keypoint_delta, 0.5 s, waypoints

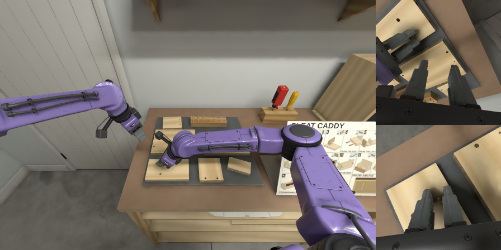R -120 570 375, -54 82 20, 34 0 94, 19. L -193 433 408, 18 97 19, -71 0 70, 34. Base. Head -15 43. Camera 616, 0 68 73, 100 0 0

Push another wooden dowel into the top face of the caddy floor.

R520443554514511490526517494 L499501502501501499501500499
